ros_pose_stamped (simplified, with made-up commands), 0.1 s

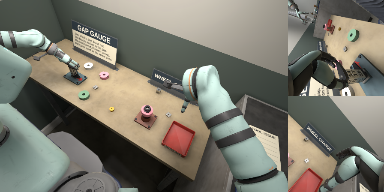R 485 -279 1095, 0 0 -100, 100 0 0, 81, tips 13 -10 103, 18 89 104, 3 90 105. L 462 377 923, 41 3 -91, -16 99 -4, 51, tips 13 -8 105, 18 -73 105, 4 -69 105. Base. Camera 111 -298 1507, 55 30 -78, 56 -83 8
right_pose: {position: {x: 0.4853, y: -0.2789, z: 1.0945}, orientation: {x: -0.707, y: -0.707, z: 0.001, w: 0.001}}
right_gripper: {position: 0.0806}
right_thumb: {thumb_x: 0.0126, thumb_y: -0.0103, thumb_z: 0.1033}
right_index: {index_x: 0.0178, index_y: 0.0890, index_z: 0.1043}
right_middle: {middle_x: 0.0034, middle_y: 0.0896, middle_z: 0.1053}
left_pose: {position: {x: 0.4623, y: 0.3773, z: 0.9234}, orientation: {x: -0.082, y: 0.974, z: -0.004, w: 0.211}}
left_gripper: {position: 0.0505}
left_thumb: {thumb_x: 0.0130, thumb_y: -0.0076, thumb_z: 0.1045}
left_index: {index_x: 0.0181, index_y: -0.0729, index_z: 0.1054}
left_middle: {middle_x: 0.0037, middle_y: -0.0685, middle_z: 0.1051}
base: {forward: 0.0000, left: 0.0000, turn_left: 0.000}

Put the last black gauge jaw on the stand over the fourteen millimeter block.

right_pose: {position: {x: 0.4854, y: -0.2791, z: 1.0945}, orientation: {x: -0.707, y: -0.707, z: 0.000, w: 0.001}}
left_pose: {position: {x: 0.4620, y: 0.3771, z: 0.9232}, orientation: {x: -0.086, y: 0.974, z: -0.003, w: 0.211}}
left_gripper: {position: 0.0497}
left_thumb: {thumb_x: 0.0130, thumb_y: -0.0066, thumb_z: 0.1045}
left_index: {index_x: 0.0171, index_y: -0.0729, index_z: 0.1054}
left_middle: {middle_x: 0.0037, middle_y: -0.0698, middle_z: 0.1051}
base: {forward: 0.0000, left: -0.0001, turn_left: 0.000}
